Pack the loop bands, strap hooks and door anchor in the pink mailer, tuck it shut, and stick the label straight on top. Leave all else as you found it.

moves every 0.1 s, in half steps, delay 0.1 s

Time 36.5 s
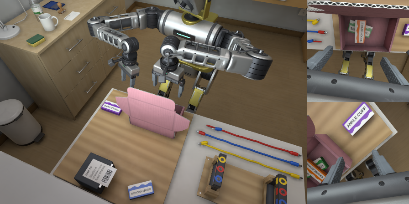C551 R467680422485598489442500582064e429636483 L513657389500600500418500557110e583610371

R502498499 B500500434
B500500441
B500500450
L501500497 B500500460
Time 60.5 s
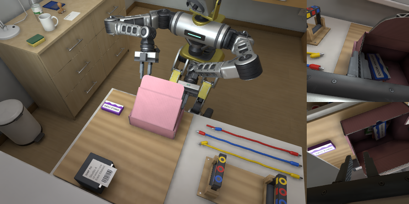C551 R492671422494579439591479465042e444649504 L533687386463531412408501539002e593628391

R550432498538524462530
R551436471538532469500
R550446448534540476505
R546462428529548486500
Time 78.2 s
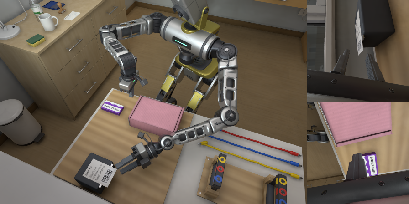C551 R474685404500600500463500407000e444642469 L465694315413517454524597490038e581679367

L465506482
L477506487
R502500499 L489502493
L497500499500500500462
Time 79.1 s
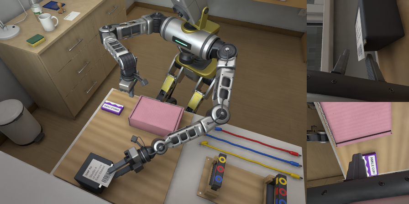C551 R474685404500600500463500407000e444642469 L459695312413516454523597490026e571678368

hold
hold
hold
hold
L500492500
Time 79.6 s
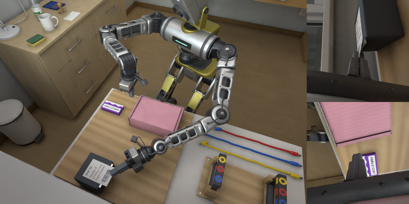C551 R474685404500600500463500407000e444642469 L459695312413516454523597490000e571678368

L500480500
L503460501
L504444505499504498500
L512438523499516498500
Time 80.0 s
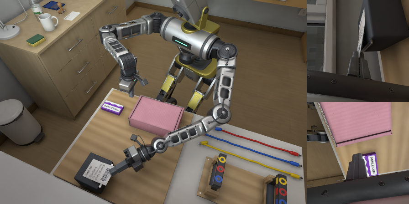C551 R474685404500600500463500407000e444642469 L459691312413516454523597490000e572675367

L522444543497530497500
L540460565494544496500
L552472582494554496500
L562482593492558496500
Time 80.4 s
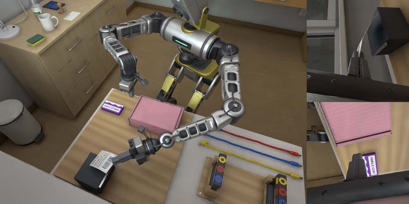C551 R474685404500600500463500407000e444642469 L463679320406517471523596482000e582658361

L565484597490560495500
L568486598488562495500
L568486600486562496500
L567488602484562497500
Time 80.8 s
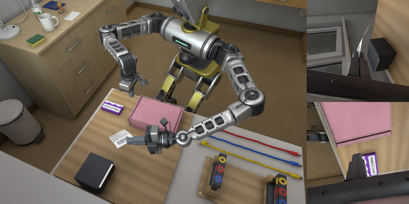C551 R474685404500600500463500407000e444642469 L477675340403519511515594468000e594643360

L566488605484562497500
L566494605484562497500
L567500604484560495500e510476505
L566508600485560494500e501478504
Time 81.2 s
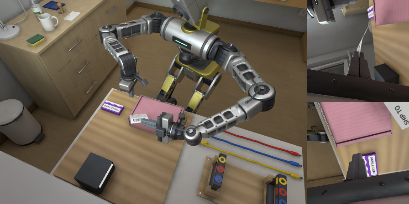C551 R474685404500600500463500407000e444642469 L491673362416525549499589454000e600638362

L564512593489558493500e496490501
L550516570492546494500e497506499
L533514544495532497500
L517508520497516499500
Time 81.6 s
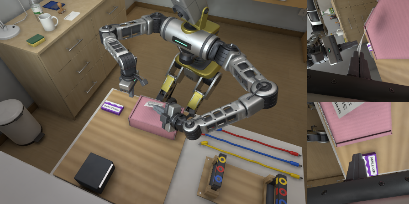C551 R474685404500600500463500407000e444642469 L504675380441533574484585450000e601636362

hold
L501500502500502500500
hold
hold
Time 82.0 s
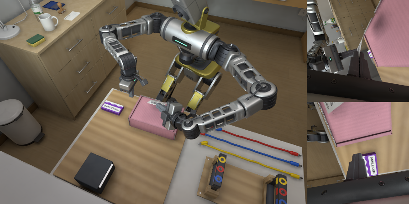C551 R474685404500600500463500407000e444642469 L506676383447534578481585450000e600637362

R517498494 L499506496
R541498489 L498516492
R574500480 L496530487
R595504475499500498500 L494538481
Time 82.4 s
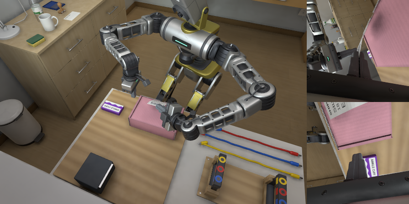C551 R478685403500600500463500407000e446642466 L505678382447534578481585451000e600637362

R607512474 L493540477
R606520476 L493540477499500498500
R587532482500498500500 L494538483
R561544488 L494532489
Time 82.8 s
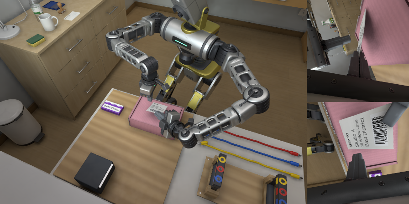C551 R500687398500600500463500407000e456642455 L504686378448534578481585451000e595641361

R532546494 L496524495
R511540496 L499516496
R502528499
R500516500 L500502500
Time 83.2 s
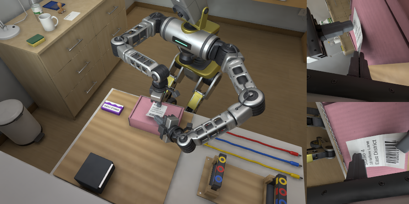C551 R508696396500600500464500407000e461646450 L503691376448534578482585451000e593644360

hold
L500500500500500500514
hold
hold
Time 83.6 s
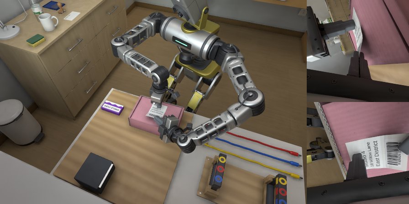C551 R508697396500600499464500407000e461647451 L503691376448534578482585450005e593644360

L499500498
hold
hold
L507500489
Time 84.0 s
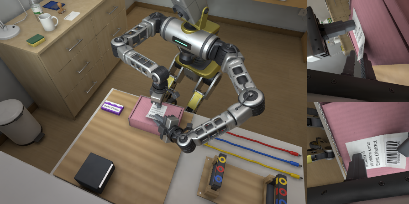C551 R508697396500600499464499407000e461647451 L503691376447534578482585450014e593644360

L514496479
L526482462e506490500
L534464449e513482502
R499496503 L539440439e516476503
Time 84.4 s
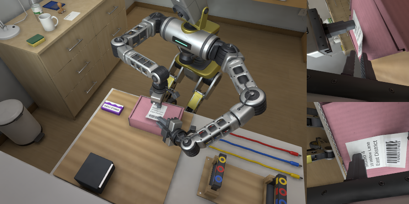C551 R508697396500600499464499407000e461647451 L507689370448534578482585450014e594644360

R497486497 L541424438
R487486466 L532428450
R478494438 L522448465500500500540
R482510451 L511474482500500500540
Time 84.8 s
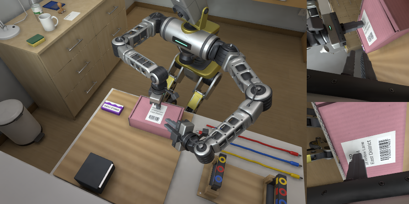C551 R507696391500600500464500407000e462646450 L515674359447534578482585450014e597639361

R493518483 L504492494500500500537
R497514499
hold
hold
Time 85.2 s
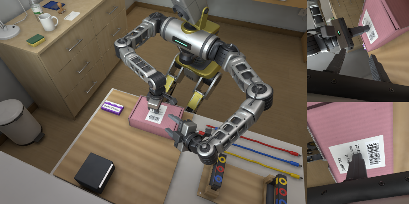C551 R505697387500600500464500407000e465647447 L516672357447534578482585450054e598638361

hold
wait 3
R500504500
R500494500
R496484495
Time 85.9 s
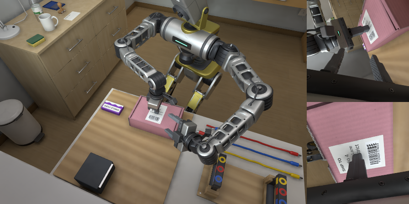C551 R505697387500600500464500407000e465647447 L516673357447534578482585450060e598638361

R487486466
R478498440
R483512453 L500500500
R493518483
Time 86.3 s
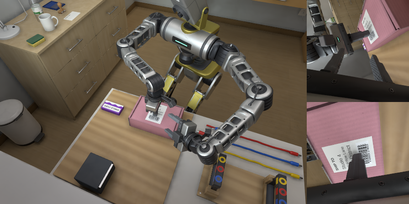C551 R502695380500600500464500407000e470645445 L516673357447534578482585450060e598638361

hold
R500506500
hold
hold
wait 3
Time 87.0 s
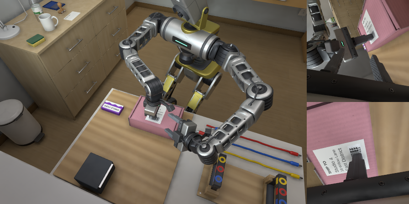C551 R502697378500600500464500407000e471646444 L516673357447534578482585450060e598638361

L499502498
hold
hold
L499500498
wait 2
R500502500
R500498500
R500488500
R498474501
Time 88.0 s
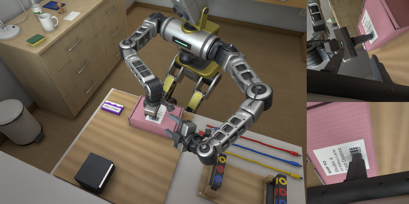C551 R502697378500600500464500407000e471646444 L516673357447534578482585450060e597638361

R489460506
R479446507
R468432511
R463426514500500500540
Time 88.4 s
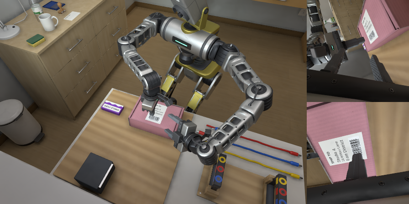C551 R499687379500600500464500407000e470642445 L516673357447534578482585450060e597638361

R466440513500500500540
R476460510502500499540
R489480504502500499526
R496494501
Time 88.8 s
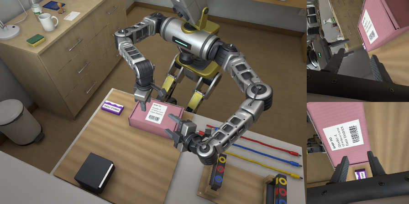C551 R492676382501600500464500407057e467635448 L516673357447534578482585450060e597638361

hold
hold
hold
hold
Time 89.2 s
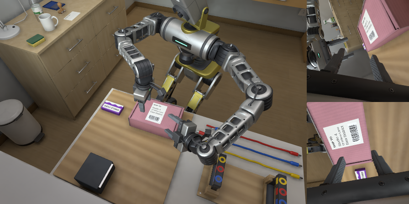C551 R492675382501600500464501407060e467635448 L516673357447534578482585450060e597638361

hold
hold
hold
hold
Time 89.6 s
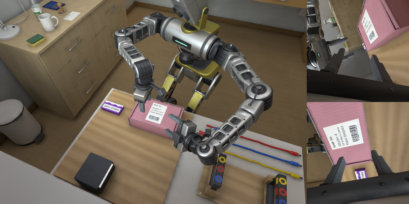C551 R492675382501600500464501407060e467635448 L516673357447534578482585450060e597638361

done
